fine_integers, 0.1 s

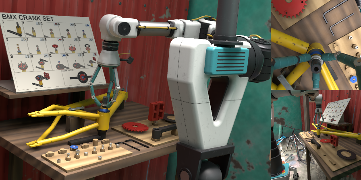R 549 -39 137, 0 0 -100, -62 78 0, 26, tips 0 -19 199, 16 10 199, -17 10 199. Base. Camera -675 800 531, 76 -61 -22, -60 -79 11
54926,-3893,13732,10308,-29658,-45,2575,0,-1861,19915,1629,977,19947,-1738,1033,19902,0,0,0

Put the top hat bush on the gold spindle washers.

54913,-3826,13087,10315,-29678,-43,1108,0,-1469,19737,898,580,19731,-1014,662,19700,4,6,0
